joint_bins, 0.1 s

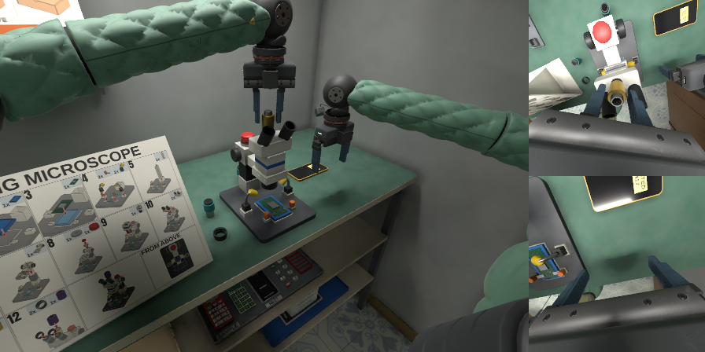R joints 111 89 -101 116 94 -99 27, 577 -602 932, 0 0 -100, 0 -100 0, 106. L joints 107 -12 -80 75 -77 100 -121, 619 -403 1099, 2 0 -100, -51 -86 -1, 40. Torso joints 513. Base. Camera 134 -60 1296, 70 -48 -52, -57 -82 0

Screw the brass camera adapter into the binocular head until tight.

128 128 128 128 128 128 128 245 130 128 126 128 130 126 168 92 128 128 128 128
